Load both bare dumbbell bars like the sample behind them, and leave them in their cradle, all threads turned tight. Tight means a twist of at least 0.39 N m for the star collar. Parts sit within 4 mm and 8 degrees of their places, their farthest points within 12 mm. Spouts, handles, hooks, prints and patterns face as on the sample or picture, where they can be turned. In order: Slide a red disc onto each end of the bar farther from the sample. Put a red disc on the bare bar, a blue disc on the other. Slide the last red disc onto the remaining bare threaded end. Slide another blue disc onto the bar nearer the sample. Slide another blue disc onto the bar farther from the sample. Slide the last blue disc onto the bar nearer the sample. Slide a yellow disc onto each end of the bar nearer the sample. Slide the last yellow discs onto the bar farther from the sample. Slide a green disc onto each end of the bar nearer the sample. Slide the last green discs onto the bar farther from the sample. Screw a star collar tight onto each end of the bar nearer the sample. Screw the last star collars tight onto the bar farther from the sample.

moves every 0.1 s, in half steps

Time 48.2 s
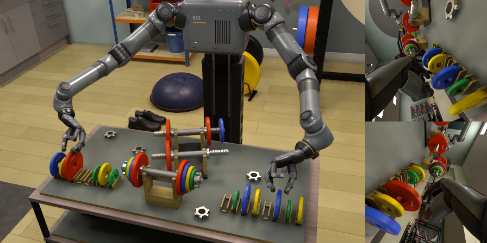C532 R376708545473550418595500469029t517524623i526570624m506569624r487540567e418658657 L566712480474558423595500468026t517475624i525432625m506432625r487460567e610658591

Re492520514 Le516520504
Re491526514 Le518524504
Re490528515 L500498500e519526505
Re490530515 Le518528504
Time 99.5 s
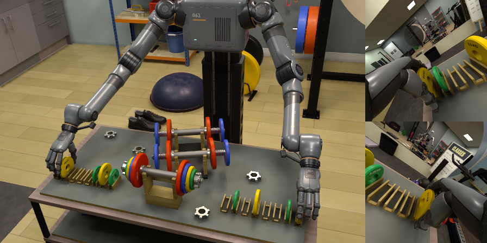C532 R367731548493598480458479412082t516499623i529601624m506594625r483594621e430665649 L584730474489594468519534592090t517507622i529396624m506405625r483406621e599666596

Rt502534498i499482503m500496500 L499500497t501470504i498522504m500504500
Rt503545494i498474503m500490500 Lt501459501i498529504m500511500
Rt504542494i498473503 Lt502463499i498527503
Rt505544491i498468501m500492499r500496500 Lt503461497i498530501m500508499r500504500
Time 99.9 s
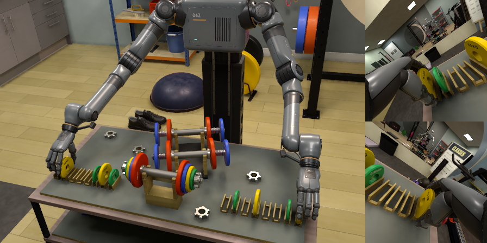C532 R367731549493598480458479412074t515505624i529602624m506587625r483595621e430665649 L584730474489594468519534592076t516498625i528400625m506413625r483404621e599666596

Rt505541492i498469501 Lt503462497
Rt505536494i498473502m500499499 Li498531501
Rt504527497i498476503m500503500
Rt503518499i498480503m500506501
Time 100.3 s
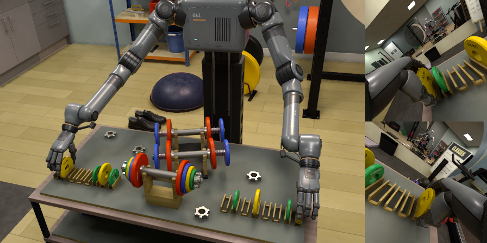C532 R367731549493598480458479412071t516506624i529603623m506584624r483591621e430665649 L584730474489594468518534592072t516497625i528400625m506417624r483408621e599666596

Rt503510500i498485503m500507501 L501498498
R498490499t503507500i499488502m500506500 L501490498
R498480499m500504500 L501480498
R500460500t502515500i499486502m500501500 L501460498
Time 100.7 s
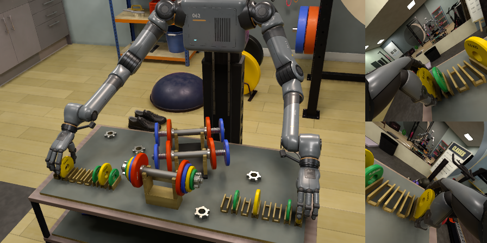C532 R367730548493598481458479412078t517502623i529601624m506592625r483591621e429665650 L584730474489594468518533593072t515497625i528400625m506417624r483408621e599667596

R504440501t501527499i498482503m500497500 L502438501t504464497
R511424504498498499500t502536496i498477502m500493499 L496422509
R526424505500496500500 L487420523502498501500
R559444503503494499500t505533496i498474502m500496500r500498500 L464432544504494500500
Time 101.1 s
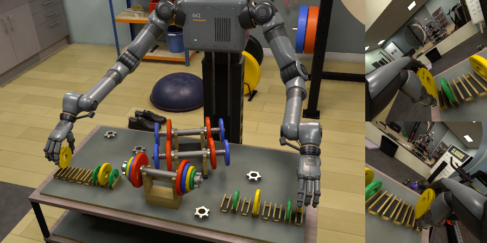C532 R370716548493598480459479411073t514506623i529603623m506586624r483591621e427666656 L582715475489594469518533593072t514497625i528400625m506417624r483408621e605668601

R587466501504490500500t505527497i498477502m500499500 L448450564507490498500t507464497i497531501
R600478501504488500500t505520499i498480503m500502501 L441468578509488499500
R602478502505486498500t504514500i498483503m500504501 L441478583509488499500
R604478503505486498500t504510500i498485502m500505500 L443490588511488500500
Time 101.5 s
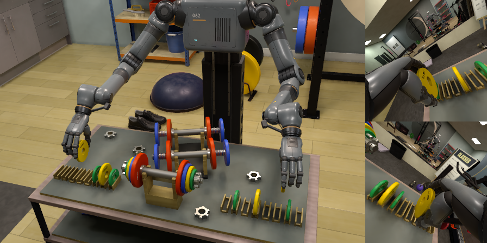C532 R390711548495599484466483407074t516505624i529603623m506587625r484589621e429671663 L571708491493596474510527596072t516497625i528401625m506417624r483408621e605677612

R603478500504488500500t503508500i498487502 L443500588511486498500
R601482498504488500500t502513500i498485503 L445510588511486498500
R603488494505486498500t501522499i498483502m500499500 L445516588511488500500
R602498491505486498500t502529498i498479502m500496500 L447518589511490500500
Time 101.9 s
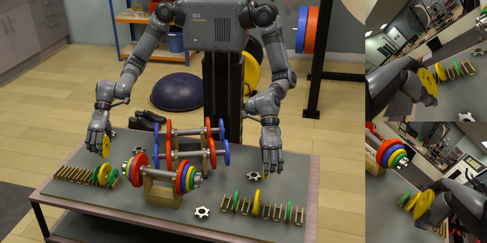C532 R412708548497599487475487404077t517502623i529601624m506590624r484589621e433675665 L559710510496598481500519598072t516497625i528400625m506417624r483408621e600684623

R599508486505486498500t502531497i498478502m500495500 L446518591511490498500
R595518480505488498500t504530498m500497500 L448520592511488498500
R593526475503488497500t504526498i498480502m500499500 L447520589511488498500
R587528473503488499500t504520499i498482502m500502500 L447518583511490500500
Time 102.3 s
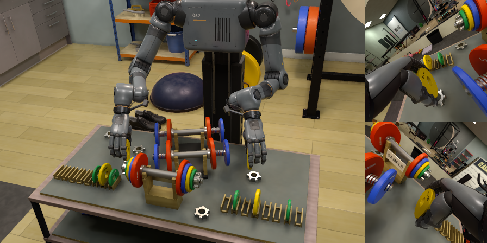C532 R434712543499600491485491402073t516505623i529602623m506586624r484589621e439678660 L548714529499599488491512599072t516497625i528400625m506417624r483408621e594689634

R577526478504488500500t504516500i498484503m500503500 L450514575509490499500i497532501e486506527
R557516485t503513500i498485502m500504500 L459510553507494498500e505500504
R536506494t502511500i498486502 L470504527e502498494
R520500499t501515500i498484502 L483500511e498500495
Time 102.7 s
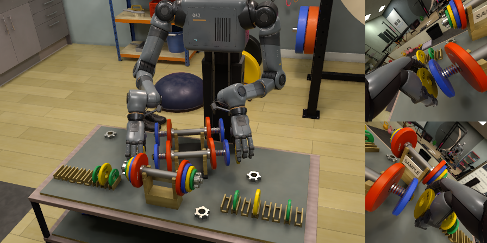C532 R447717540500600493490493401076t517503623i529601623m506590624r484589621e444679656 L540717541500600493487507599072t516497625i528400625m506417624r483408621e593690637

Rt502522499i498482502m500498500
Rt502527498i498480502m500497500
Rt503528498i498479502m500497500
Rt503526498i498480502
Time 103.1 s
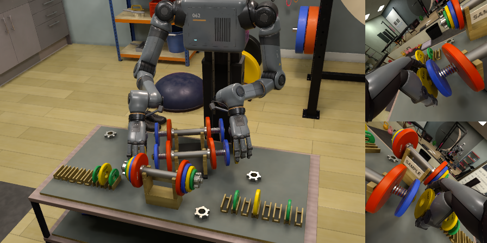C532 R447717539500600493490493401074t516504623i529601623m506587624r484589621e445679656 L539717541500600493487507599072t516497625i528400625m506417624r483408621e592690636

Rt503522499i498481503m500501500 Lt506465497i496533501
Rt503519500i498483503
R500494504t503515500i498484503m500502500 L501494503
Rt503514500i498485502m500502500
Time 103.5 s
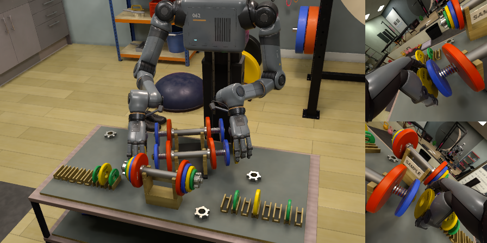C532 R447717540500600493490493401075t517504623i529602624m506589624r484589621e445679656 L539717541500600493487507599072t517498625i528401625m506417624r483408621e593690636

Rt503516500i498483502m500501500
Rt503522499i498481502m500499500
Rt503526498i498480502m500498500
R506498502t503528498i498479502m500497500 L495496502
R514498503499498497500t503527498 L486494503498498499500
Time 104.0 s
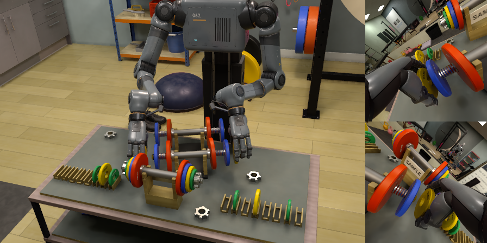C532 R448717540500600493490493401074t516504623i529602623m506587624r484589621e445679656 L538717541501600493487507599072t517498625i528401625m506417624r483408621e592690636

R522498504t503524499i498480503m500499500 L480492503
R525496503t503520499i498482502m500501500 L476492502500498500500
R525496503500498500500t503517499i498483502m500503500 L476494502
R525496503t503515500i498484503 L476496502e494496483
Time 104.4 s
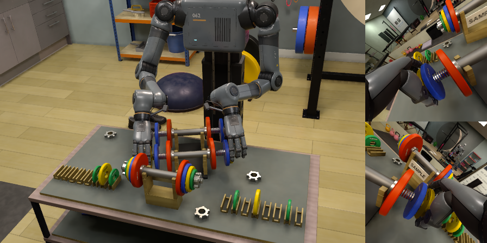C532 R453718540501600493491493401075t517504623i529602623m506588624r484589621e446680656 L533716541501600493485507599072t517498625i528401625m506417624r483408621e589690635

R531496503t502514500 L470496501e500494472
R542494503t502515500 L459496502e492494471
R544496502t502520499i498482502m500499500 L457496501e484494475
R538496501t503526498i498479502m500498500 L463496501e487494478
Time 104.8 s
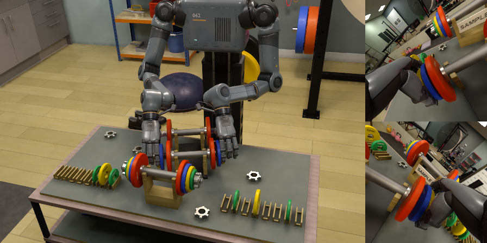C532 R462718540501600493491493401076t516503623i529601624m506589624r484589621e450681656 L525716541501600493485507599072t517498625i528401625m506417624r483408621e587688629

R521496501t503528498i498478502m500497500 L480496503e495496485
R510496502 L492496503
Rt504525499i498480502 Lt505465497i496534500
R501496503t504522499i498481502m500501500
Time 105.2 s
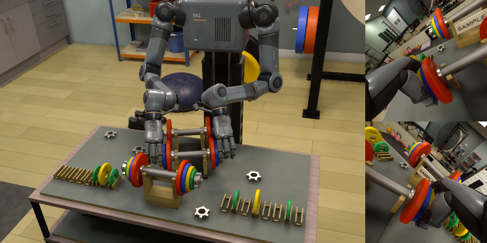C532 R464718540501600493491493401074t516504623i529601624m506587624r484589621e451682656 L523717541501600493486507599072t516498625i528401625m506417624r483408621e586688627

Rt504519499i498483502m500502500 L497496501
Rt503517500i498484502m500503500
Rt502516500 L499496502
R500498500t501508500i499492501m500501500 L499500502t503482501i498516502
R502500501t500501500i500501500m500498500 L497500501t501500500i500500501
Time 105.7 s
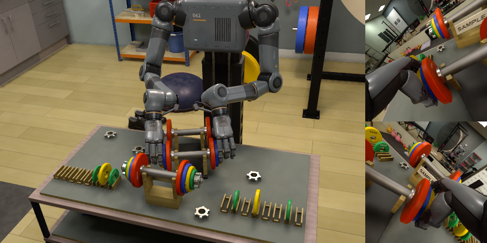C532 R464718540501600493491493401076t517503623i529601623m506589624r484589621e451682656 L523717541501600493486507599073t516498625i528401625m506417624r483408621e586688627

Rt500499500m500499500r500501500 Lt500501500i500499500m500499500r500499500
Ri500502500m500501500r500502500 Lt500501500i500499500m500498500r500498500
Rt500499500i500502500m500503500r500503500 Lt501501500m500497500r500497500
Rt500498500i500502500m500504500r500504500 Lt501502500i500499500m500496500r500496500
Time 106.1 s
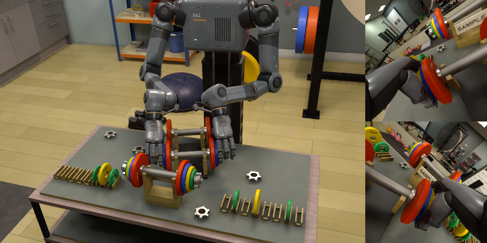C532 R464718540501600493491493401080t517501623i529604623m506590624r483591621e451682656 L523717541501600493486507599078t515501624i529398624m506415624r483406621e586688627

Rt500491500i501505499m500510500r499509500 Lt502510498i501494498m500487500r499490500
Rt500487499i501510496m500515500r499513500 Lt502519494i501488495m500479500r499486499
Rt500487497i501513493m500515499r499511499 Lt502520492i501488494m500480499
Ri501511493r499509499 Lt501509496i501490495
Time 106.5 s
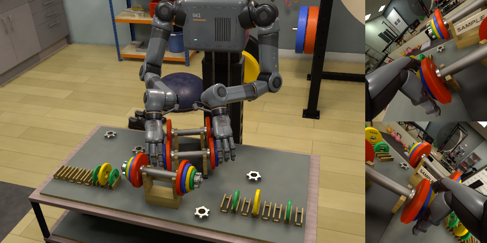C532 R464718540501600493491493401096t516488622i530613621m506605625r482604621e451682656 L523716541501600493486507599096t517518620i530387620m506395624r482392621e586688627

Ri501506496 Lt500499501i500500499r500499499
Rt501500500i500501499 Lt500494503i499505503m500499500
Ri500498500 Li499507504
Ri500498501
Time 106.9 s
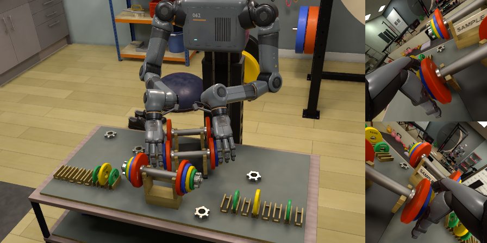C532 R464718540501600493491493401096t517486621i530613620m506609624r482609620e451682656 L523717541501600493486507599096t517516621i530389621m506391623r482391620e586688627

Ri500498501
Ri500499500 Li500502501
Ri500499500
R493496502t500494497i501508495m500506497r499505497 L506498500t500505497i500497497m500495497r499495497
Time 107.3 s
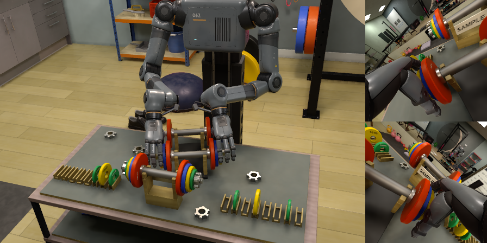C532 R464718540501600493491493401096t517486621i529609622m506609624r482609620e451682656 L523717541501600493486507599096t517515621i529391622m506391623r482391620e586688627

R480492503i501511493 L517494500i501495496
R459484508500502500500i501512492 L530490488500502500500i501496497
R439474515500506500500i500504497m500501499 L542492467500506500500
R419466521500508500500i500496501 L550494446500512500500
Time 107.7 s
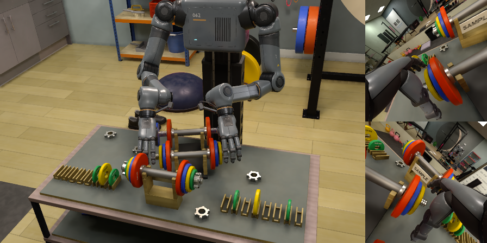C532 R455714542501600493490493401096t517480618i530619617m506613621r481614617e447681658 L529715538501600493488507599096t517519618i530387619m506386621r481386617e590687627

R407464525500510500500i499494503 L557496429500516500500
R401466525500510500500 L559496422500516500500
R396470521500510500500 L560496420500516500500e537474458
R393478513500510500500 L557496417500516500500
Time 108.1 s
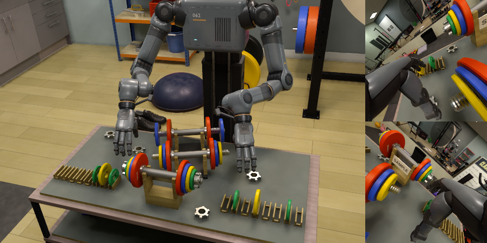C532 R434707547501600492482493402096t517479618i530613619m506614621r481614617e439678662 L542715521500600493500507600096t517520618i530387619m506386621r481386617e597683619

R392488504502510501500 L550498414499516502500
R393494496502512501500 L538498410499516502500
R392498491499512502500 L525500405500516500500
R391500489499510502500 L514506407500516500500
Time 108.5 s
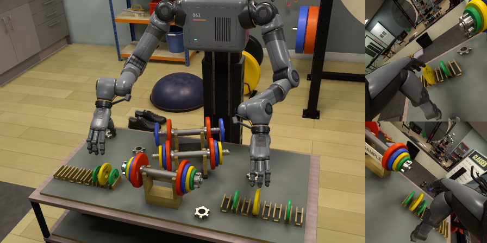C532 R410705547500600493474493404096t517480618i530613620m506614621r481614617e433673660 L550715502499600494513506599096t517520618i530387619m506386621r481386617e599675607

R389502488500512500500 L505514412497516501500
R427514479500514500500 L500528432497510501500
R492530465499518502500 L497546458
R547542460499518502500 L497550480
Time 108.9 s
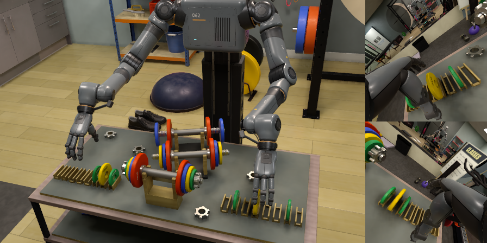C532 R395709542499600493464494407096t517480618i530613620m506614621r481614617e432669653 L551720486498600494520507598096t517520618i530387619m506386621r481386617e591668596

R576546462499514502500 L497542490
R571552471499508502500 L499526497
R543558478499504502500 L497510501
R518558486
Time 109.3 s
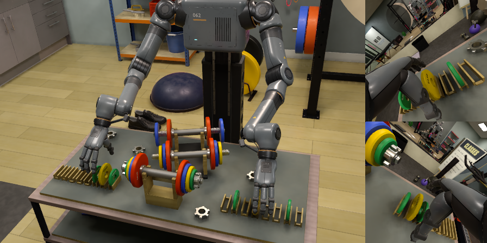C532 R408720536497600494457493410096t517480618i530613620m506614621r481614617e441672648 L551726485497600493520507598096t517520618i530387619m506386621r481386617e588668595

R505546491 L497502501500502500500
R500530496
hold
L502498501
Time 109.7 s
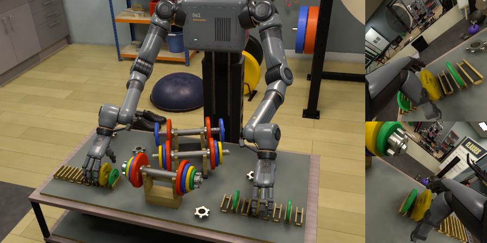C532 R409728534497600493457493410096t517480618i530613620m506614621r481614617e443672645 L550727485497600493521507598096t517520618i530387619m506386621r481386617e588668595

hold
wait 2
R500500500
L500500500
R501500498
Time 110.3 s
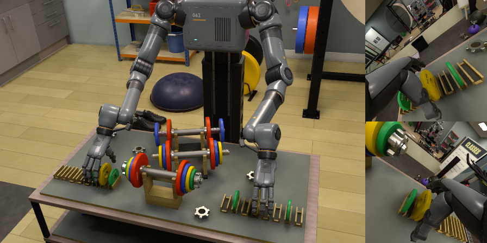C532 R409728534497600493457493410096t517480618i530613620m506614621r481614617e443672646 L551727485497600493521507598096t517520618i530387619m506386621r481386617e588668595

L498500499
R500500500
L500500500
Rt500504502i500497502m500498502r500496502 Lt500498502i500501501m500503502r500502501
R500506500t500509504i499492504m500492504r501491504 L502506501t500492504i499506504m500508504r501507504
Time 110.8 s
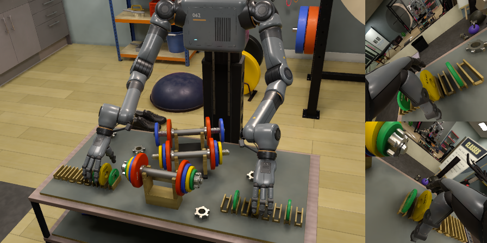C532 R409728534497600493457493410096t517480618i530612620m506614621r481613618e443672645 L550727485497600493521507598096t517520618i530387619m506386621r481387617e588668595

R503510499t500512505i499488505m500488504r501488503 L502512501t500488505i499510505m500512503r501511504
R503512499t500510504i499488503m500488502r501489502 L499514502t500488504i499513504m500512502r501510503
R503512499t500508502i499492501m500489500r501489500 L499512502t500491502i499511502m500511501r501510501
Rt500507501i500499501m500488500r501488500 L499508502t500494501i499508501m500512501r501512500
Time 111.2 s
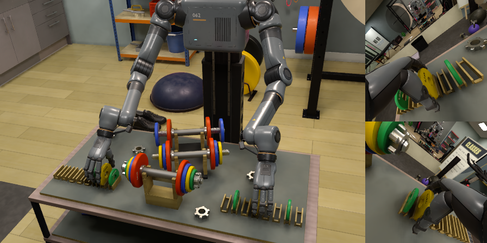C532 R409730534497600493457493410090t517493624i529600624m506599624r483599621e443672645 L551729485497600493521507598089t517506624i529400624m506401624r483399621e587668595

Rt500508500i500500501m500490500r500495500 Li500501501m500510500r501511500
Rt500509499m500495500 Lt499497500m500505500r500505500
Rt500502500i500496501m500501500r500499500 Lt499496500m500503500r500504500
Rt500516502i499487503m500497500r500496500
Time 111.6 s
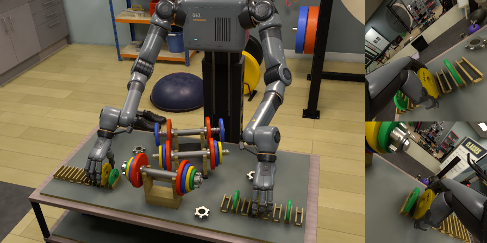C532 R409730534497600493457493410081t517500623i529603624m506591624r483594621e444672645 L550730485497600493521507598081t517502624i529398624m506410625r484409621e587668595

Rt501533500i498477503m500492499r500494500 Lt500501500m500500499r500501500
Rt502541497i498473503m500489499r501493500 Lt501485501i499511502m500504499
Rt503540496r501492500 Lt502468499i498520503m500509499
Rt504541494i498470501m500493500 Lt502456495i498527503m500512499
